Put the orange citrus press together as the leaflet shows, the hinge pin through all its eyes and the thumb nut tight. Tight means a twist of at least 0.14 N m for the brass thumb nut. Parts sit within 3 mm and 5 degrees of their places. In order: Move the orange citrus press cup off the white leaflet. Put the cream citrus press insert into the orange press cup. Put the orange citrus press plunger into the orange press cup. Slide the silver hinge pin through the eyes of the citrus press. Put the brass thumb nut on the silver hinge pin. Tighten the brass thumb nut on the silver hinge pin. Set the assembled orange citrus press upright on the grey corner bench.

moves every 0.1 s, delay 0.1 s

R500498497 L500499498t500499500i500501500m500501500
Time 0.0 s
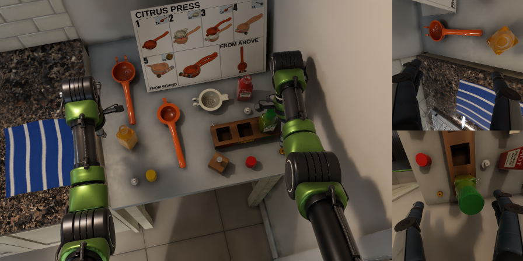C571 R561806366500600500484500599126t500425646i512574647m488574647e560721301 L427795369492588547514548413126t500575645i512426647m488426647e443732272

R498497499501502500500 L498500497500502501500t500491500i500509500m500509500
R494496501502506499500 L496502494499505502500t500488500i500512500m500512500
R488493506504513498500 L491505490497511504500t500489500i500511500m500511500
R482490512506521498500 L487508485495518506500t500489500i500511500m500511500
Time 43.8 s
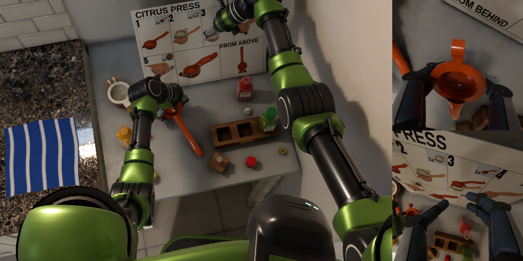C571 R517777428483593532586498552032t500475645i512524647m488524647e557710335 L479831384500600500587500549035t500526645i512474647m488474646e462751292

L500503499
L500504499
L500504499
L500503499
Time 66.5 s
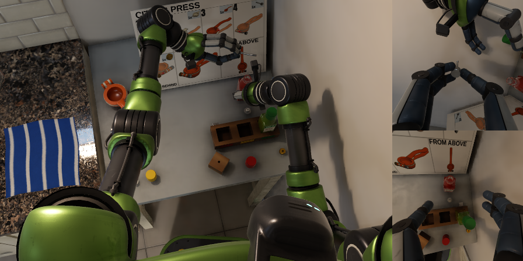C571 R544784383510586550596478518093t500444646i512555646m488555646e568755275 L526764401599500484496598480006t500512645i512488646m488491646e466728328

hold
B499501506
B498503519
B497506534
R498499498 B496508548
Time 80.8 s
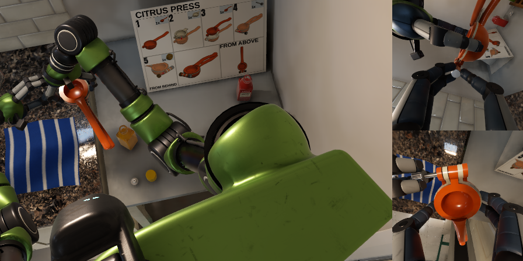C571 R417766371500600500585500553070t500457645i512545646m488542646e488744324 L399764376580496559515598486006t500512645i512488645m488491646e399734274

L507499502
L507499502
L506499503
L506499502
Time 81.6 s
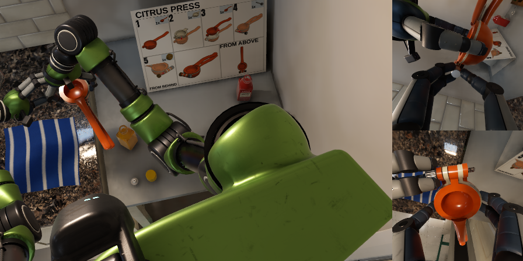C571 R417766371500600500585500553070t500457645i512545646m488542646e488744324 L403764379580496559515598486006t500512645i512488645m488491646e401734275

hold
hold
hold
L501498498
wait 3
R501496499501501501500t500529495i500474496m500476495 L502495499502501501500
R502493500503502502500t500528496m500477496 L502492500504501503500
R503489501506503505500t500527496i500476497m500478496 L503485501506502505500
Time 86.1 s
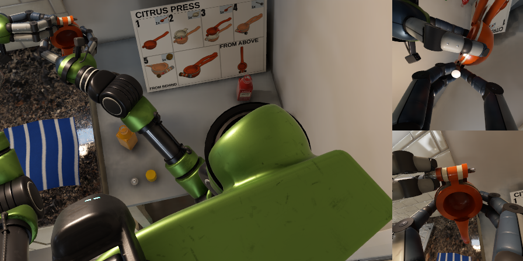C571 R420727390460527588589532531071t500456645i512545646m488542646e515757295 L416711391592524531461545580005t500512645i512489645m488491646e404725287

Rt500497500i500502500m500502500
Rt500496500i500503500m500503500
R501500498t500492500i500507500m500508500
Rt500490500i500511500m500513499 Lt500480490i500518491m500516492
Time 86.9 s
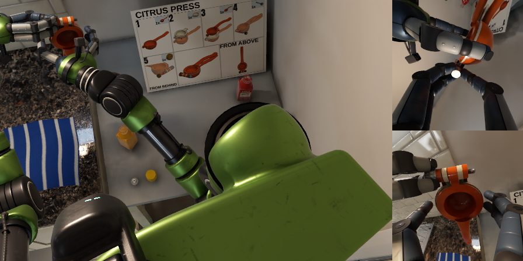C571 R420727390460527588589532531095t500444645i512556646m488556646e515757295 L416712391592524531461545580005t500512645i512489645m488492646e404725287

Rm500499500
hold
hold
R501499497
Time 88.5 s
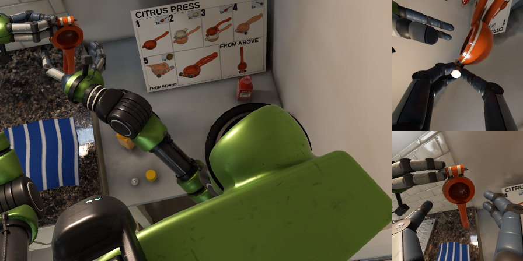C571 R426723377460527588589532531096t500443645i512556646m488556647e523757288 L416711391592524531461545580004t500512644i512489645m488492646e404725287

hold
hold
hold
R500499497
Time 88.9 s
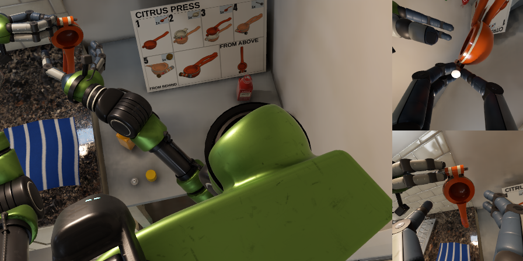C571 R426723377460527588589532531096t500443645i512556646m488556647e523757288 L416711391592524531461545580004t500512644i512489645m488492646e404725287

hold
hold
hold
hold
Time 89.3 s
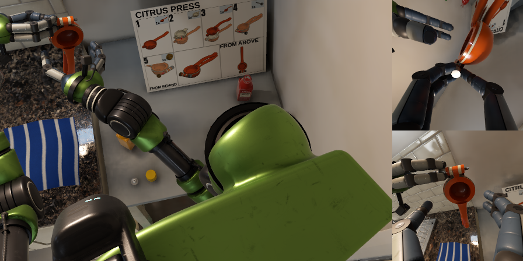C571 R426723377460527587589532531096t500443645i512556646m488556647e523757288 L416711391592524531461545580004t500512644i512489645m488492646e404725287

hold
R505505498501499497500t500505500i500495500m500496500 Lt500476487i500521489m500519490
R511512498502497493500t500513500i500488500m500488500 Lt500478489i500520490m500518491
R521525498503493486500t500513500i500487500m500488500 Lt500479490i500519491m500517492
R530535497505490480500t500513500i500488500m500488500 Lt500480490i500518491
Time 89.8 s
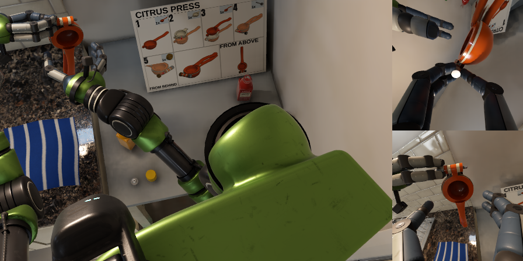C571 R427725377460527587590529533088t500447645i512552646m488552647e524757287 L416711391592524531461545580004t500512644i512489645m488492646e404725287

R539544497506486476500t500513500i500488500m500488500 Lm500516492
R544550497507483473500t500512500i500488500m500488500 Lt500481491i500517492
R546552498507481472500t500512500i500488500m500488500
R547553499508481472500t500512500i500488500m500488500 Lm500515492
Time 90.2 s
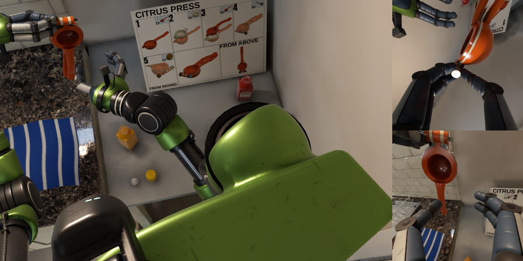C571 R439739376455533583588502547057t500463645i512537646m488537647e531755278 L416711391592524531461545580005t500512645i512489645m488492646e404725287

R548553499508480474500t500502500i500498500m500498500
R549553499508480474500t500509498i500493499m500493499
R550552499507479475500t500503500i500495500m500495500 Li500516492m500515493
R551552499507479475500t500508498i500493499m500493499
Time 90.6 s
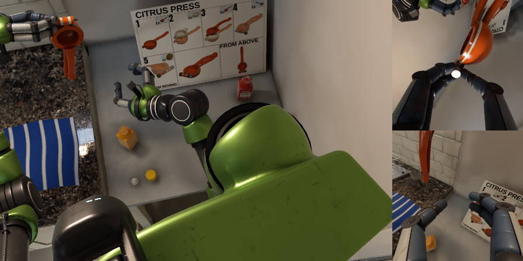C571 R456758376447541575570470565040t500472645i512529646m488529647e529754269 L416711391592524531461545580005t500512645i512489645m488492646e404725287

R552551498506479476500t500500501i500498500m500498500
R552550498506479476500t500505499i500496499m500496499
R553549497506479476500t500497502i500501501m500500501
R554548496506479477500t500498501
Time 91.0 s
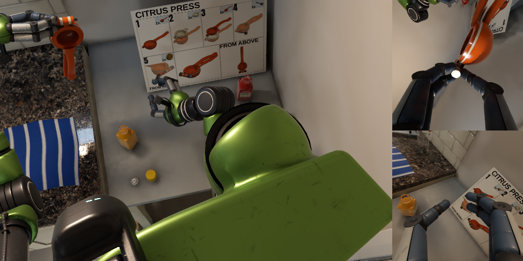C571 R471774376442549565543450575029t500477644i512523646m488524646e523754269 L416711391592524531461545580005t500512645i512489645m488491646e404725287

R555547494505479477500
R556545492504478477500m500501500
R558542488503478478500
R559539485503478478500
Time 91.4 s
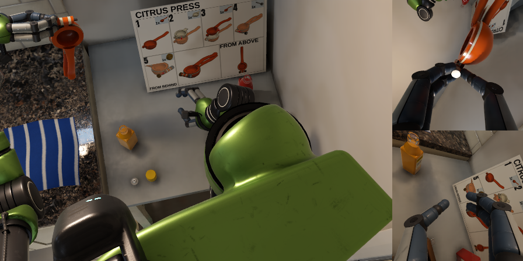C571 R492793373441561552503437578031t500475645i512524647m488524647e519755272 L416711391592524531461545580005t500512645i512489645m488491646e404725287

R560535481501479479500
R560531477499480479500
R561526473496481479500
R561522469493481478500
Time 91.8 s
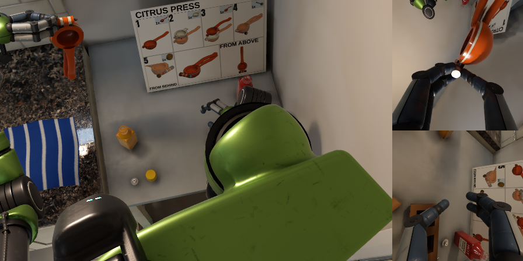C571 R512807367444574538469439573032t500475645i512524647m488524647e516755274 L416711391592524531461545580005t500512645i512489645m488491646e404725287

R560517466489483478500
R559513464487486477500
R559510464485490475500
R559508467485494473500
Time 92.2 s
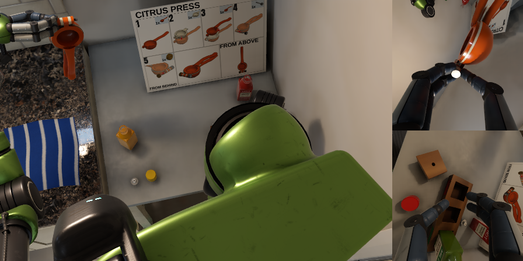C571 R533814355457588519441457569032t500475645i512524647m488524647e515756276 L416711391592524531461545580005t500512645i512489645m488491646e404725287

R556505475488499472500
R552502484491501472500
R541501492495502476500
R530500498497502481500
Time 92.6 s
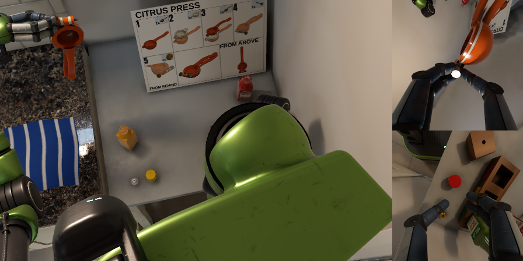C571 R553817345485599503430487571032t500475645i512524647m488524647e514756276 L416711391592524531461545580005t500512645i512489645m488491646e404725287

R517499501500502488500
R508498501500501493500
R503499500
hold
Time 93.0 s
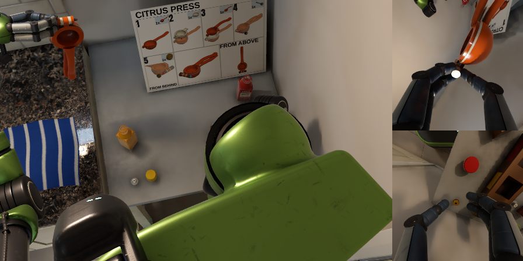C571 R561817345502600501431501572032t500475645i512524647m488524647e515756277 L416711391592524531461545580005t500512645i512489645m488491646e404725287

hold
hold
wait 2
R500499500
hold
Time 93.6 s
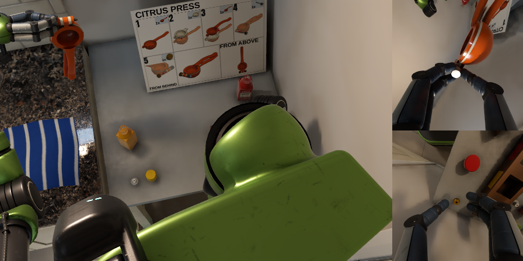C571 R561817345503600501431502572032t500475645i512524647m488524647e515756277 L416711391592524531461545580005t500512645i512489645m488491646e404725287

hold
hold
R503504500501501501500
R507508502
R513515506502503502500
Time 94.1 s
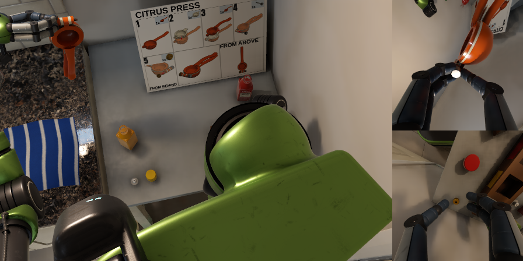C571 R561817345503600501431501572032t500475645i512524647m488524647e515756277 L416711391592524531461545580005t500512645i512489645m488491646e404725287

R518520509502504502500
R520525509502504502500
R518526508502504501500
R513523505
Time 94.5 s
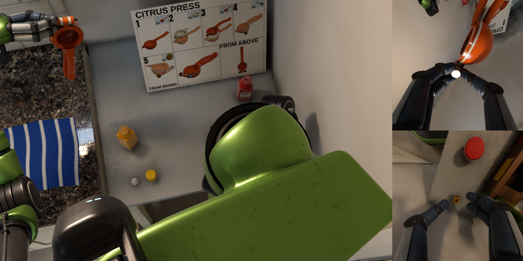C571 R567824348500600503434498575032t500475645i512524647m488524647e517757283 L416711391592524531461545580005t500512645i512489645m488491646e404725287

R508519503
R503515500
R501511499
R500507499
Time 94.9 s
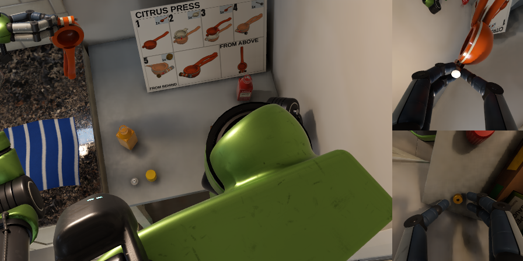C571 R570832350500600504436497577032t500475645i512524647m488524647e519757287 L416711391592524531461545580005t500512645i512489645m488491646e404725287

R500504499
hold
R500500499
hold
hold
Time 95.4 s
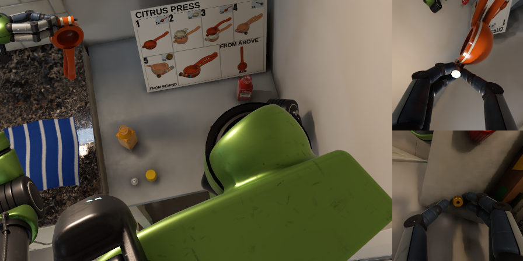C571 R570834350501600504436497577032t500475645i512524647m488524647e519757287 L416711391592524531461545580005t500512645i512489645m488491646e404725287

Rt500499500
R500499498
R500499498500500501500
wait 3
Rt500505500i500494500m500495500
Li500516493
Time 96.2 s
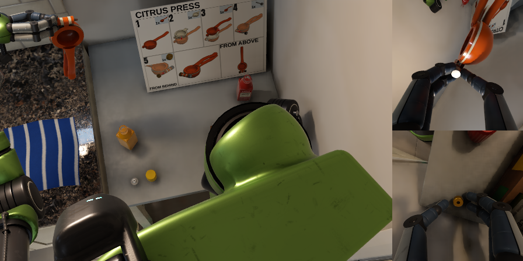C571 R570834350500600504436497577032t500475645i512524647m488524647e519757288 L416711391592524531461545580005t500512645i512489645m488491646e404725287

Rm500495500
Rt500505500i500494500m500495500
Rt500505500i500494500m500495500
Ri500494500m500495500
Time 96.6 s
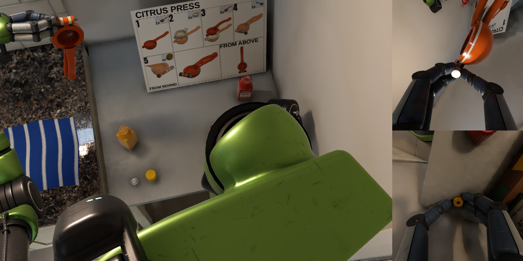C571 R570834350500600504436497577021t500480645i512518647m488519647e519757288 L416711391592524531461545580005t500512645i512489645m488491646e404725287

Rt500505500i500494500m500495500
Rt500505500i500494500m500495500
Rt500499500i500499499m500495500
Rt500503499i500496498m500497499
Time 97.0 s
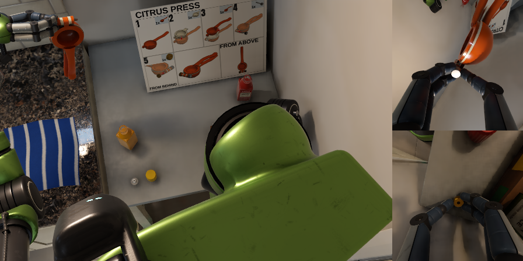C571 R570834350500600504436497577012t500484646i512513648m488514647e519757288 L416711391592524531461545580005t500512645i512489645m488491646e404725287

Rt500509496i500492496m500494497
Rt500515493i500489495m500491495
Rt500513494i500491496m500492496
Rt500512495m500491496
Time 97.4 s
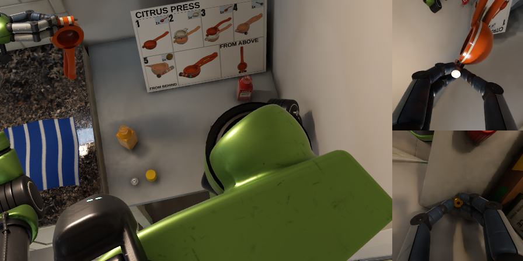C571 R570834350500600504436497577009t500486645i512511646m488512646e519757288 L416711391592524531461545580005t500512645i512489645m488491646e404725287

Ri500490497
Ri500490496m500490496
R500497498i500489496
R500495498m500489496
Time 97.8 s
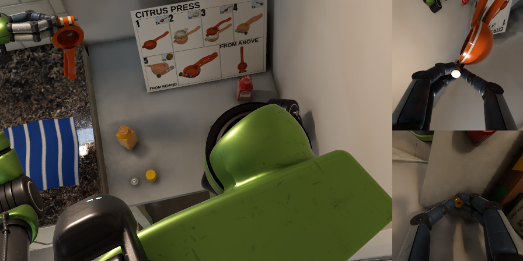C571 R570834350500600504436497577008t500487644i512511646m488513646e519757288 L416711391592524531461545580005t500512645i512489645m488491646e404725287

R498488497t500512496
R494481496t500512495
R488473494t500513495
R481469491
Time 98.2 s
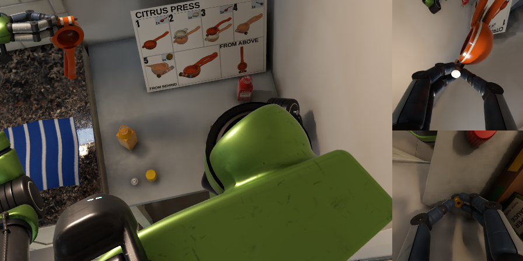C571 R569830349500600504436497577008t500486645i512511646m488512646e518757286 L416711391592524531461545580005t500512645i512489645m488491646e404725287

R478470489
R479476490
R485484492
hold
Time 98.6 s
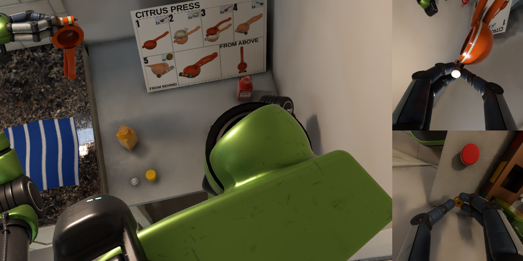C571 R563820347500600504436497577008t500487644i512511646m488512646e515756280 L416711391592524531461545580005t500512645i512489645m488491646e404725287

hold
hold
hold
R496493500501497504500
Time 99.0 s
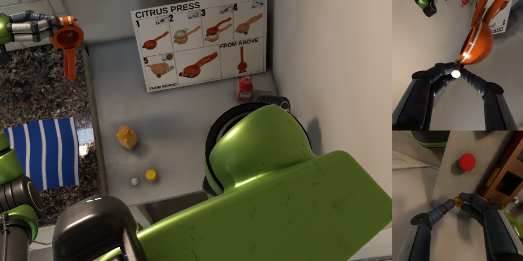C571 R561819346500600504436497577008t500487644i512511646m488512646e515756278 L416711391592524531461545580005t500512645i512489645m488491646e404725287

R491486501503493508500
R483474505506487515500
R476466509509482520500
R468459517513478524500
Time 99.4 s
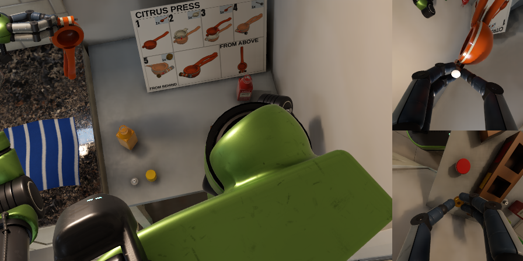C571 R558815347491599506431489572008t500487644i512511646m488512646e514756277 L416711391592524531461545580005t500512645i512489645m488491646e404725287

R462456522517475525500
R457455527520475524500
R454455529522476522500
R452456529524477521500
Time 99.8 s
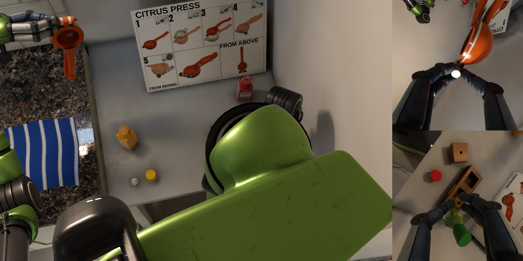C571 R544800354460590516422457545008t500487644i512511646m488512646e514756277 L416711391592524531461545580005t500512645i512489645m488491646e404725287

R450457528525478520500
R449458527526479520500
R448459526526480519500
R448459525527481519500
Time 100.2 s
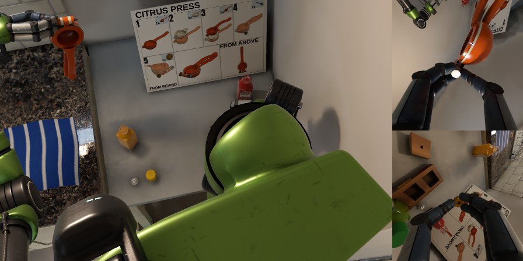C571 R527785365435571525428431508008t500487644i512511646m488512646e514756277 L416711391592524531461545580005t500512645i512489645m488491646e404725287

R447459525527482519500
R446458524527482519500
R445458523528482519500
R445458522528483519500
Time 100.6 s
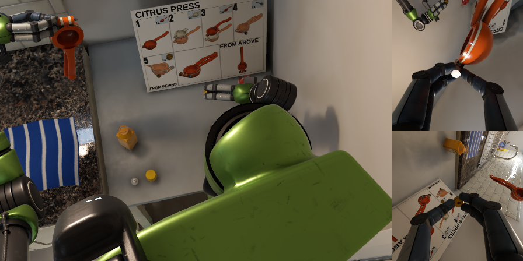C571 R508770374415547526447421469008t500487644i512511646m488512646e515756277 L416711391592524531461545580005t500512645i512489645m488491646e404725287

R445458521528483519500
R445458521528484519500
R445458520528484519500
R444458520527484518500t500512495m500488495
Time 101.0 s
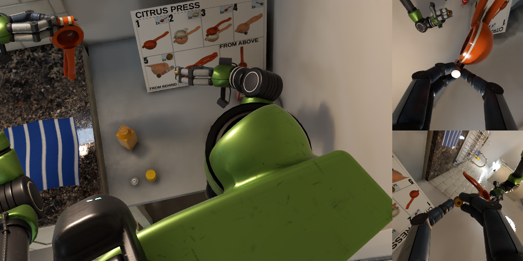C571 R488755382403519517474429435008t500487644i512511646m488512646e518756280 L416711391592524531461545580005t500512645i512489645m488491646e404725287

R444457520527485518500
R444456520527485518500
R444456519526486518500
R443456519526486518500
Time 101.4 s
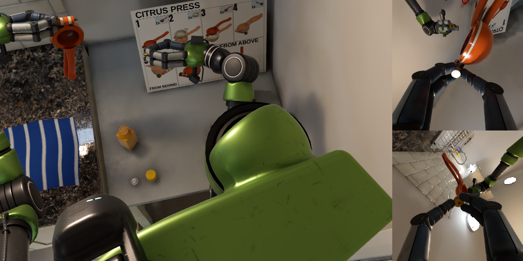C571 R468739389400495500503452412008t500487644i512511646m488512646e520757290 L416711391592524531461545580005t500512645i512489645m488491646e404725287

R443457518525486517500
R446459517524487516500
R452462514521490514500
R463470510516493511500
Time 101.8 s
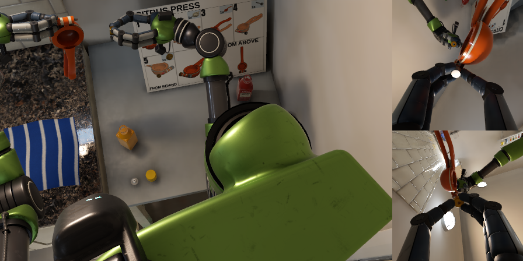C571 R451726394404480480524479405008t500487644i512511646m488512646e518755308 L416711391592524531461545580005t500512645i512489645m488491646e404725287

R474479506511495507500
R486488502506497504500
R494494500
R498497499
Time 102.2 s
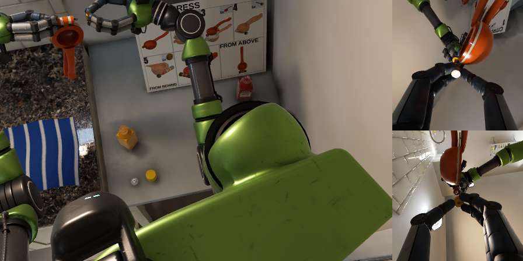C571 R438716398410473467534502406008t500487644i512511646m488512646e514752318 L416712391592524531461545580005t500512645i512489645m488491646e404725287

hold
hold
hold
hold
R499500497
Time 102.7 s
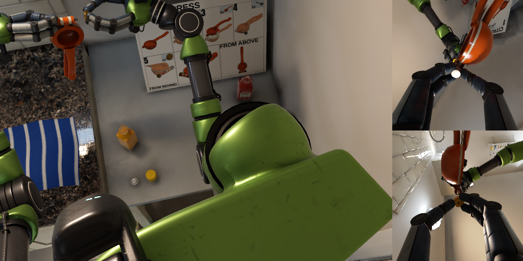C571 R438716399410473466534502406008t500487644i512511646m488512646e514752319 L416711391592524531461545580005t500512645i512489645m488491646e404725287

R498500497501499500500
R496501497501497500500
R495501497501496500500
R494502497501496500500
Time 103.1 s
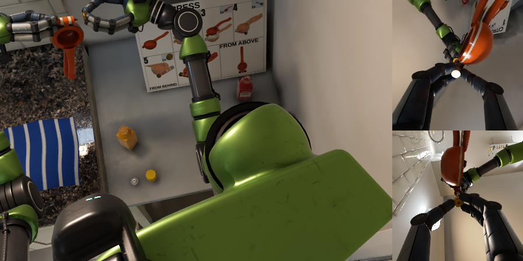C571 R437716398411473464536503407008t500487644i512511646m488512646e513752319 L416711391592524531461545580005t500512645i512489645m488491646e404725287

R494502497501497500500
R493501497501497500500
R494500496
R494499496
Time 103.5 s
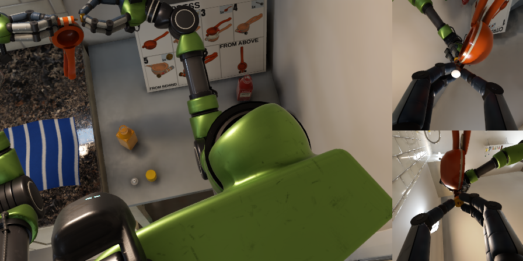C571 R435717398412473461540504408008t500487644i512511646m488512646e512751321 L416712391592524531461545580005t500512645i512489645m488491646e404725287

R494498495
R494497496
R494497496
R495497496
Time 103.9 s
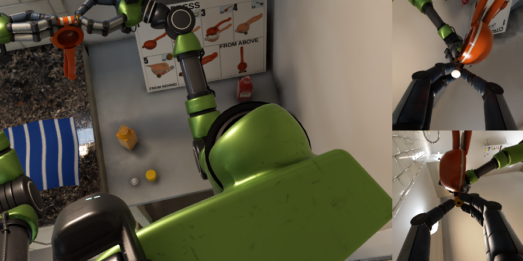C571 R433717397412473460540504409008t500487644i512511646m488512646e512751321 L416711391592524531461545580005t500512645i512489645m488491646e404725287

R496498496
hold
R498499497
hold
hold
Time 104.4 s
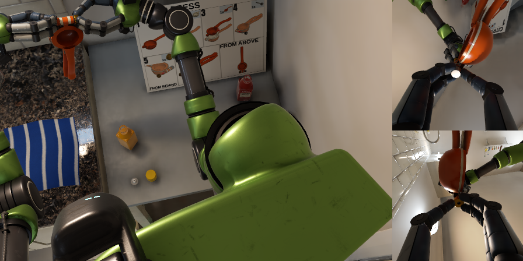C571 R432716397412473460540504409008t500487644i512511646m488512646e511751321 L416711391592524531461545580005t500512645i512489645m488491646e404725287

R499498498497499499500 L501499498502501501500
R499499497482494493500 L501498498511504504500
R499499497463488486500 L501498499521507508500
R499499497448484481500 L502498498530509511500
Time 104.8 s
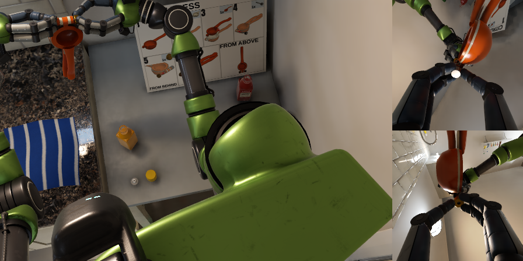C571 R431717396413472460544492411008t500487644i512511646m488512646e511751321 L416711391592524530462539584005t500512645i512488645m488491646e404725287

R499499498441482478500 L502498498534510512500
R499499498452486481500 L501499498528508510500
R499499499472492488500 L501500499517504505500
hold
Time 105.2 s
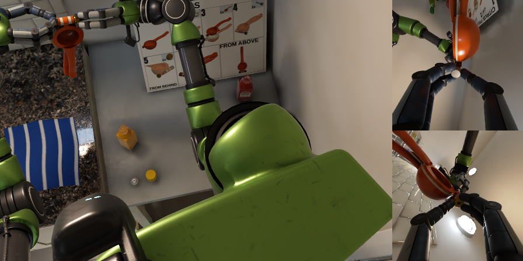C571 R432717396414467462550437440008t500487644i512511646m488512646e510749327 L416711391592526529469505595005t500512645i512488645m488491646e404727284

R499498498 L501499498502500500500
hold
hold
Rt500510496i500491496m500489495
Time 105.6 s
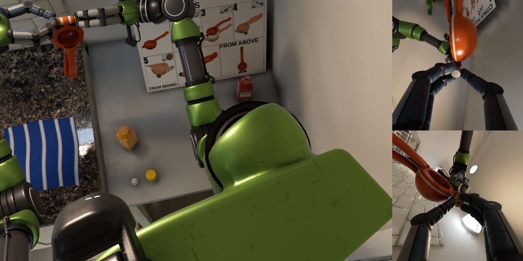C571 R431717396413468463548430448008t500487644i512511646m488512646e510748328 L416711391592526530469499595005t500512645i512488645m488491646e404728284

Rt500504499i500496499m500496499
Rt500499500i500501500m500501500
R499498498504501501500t500498500i500502500m500502500 L502499498496499499500
R499497498522508508500t500497500i500503500m500503500 L502499498480495493500
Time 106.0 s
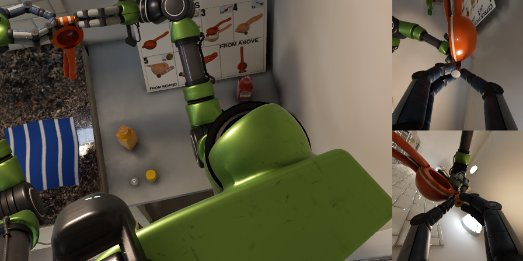C571 R431717396413468463548430447009t500485645i512511646m488513646e510748328 L416711391592526530469499595005t500512645i512488645m488491646e404728284

R499496497543516515500t500497500i500504500m500504500 L502500497462489486500
R499497497555521519500m500503500 L500500497450485481500
R499497498557523519500 L499499497448483481500
R499499499543519514500t500501500 L499499498460487486500
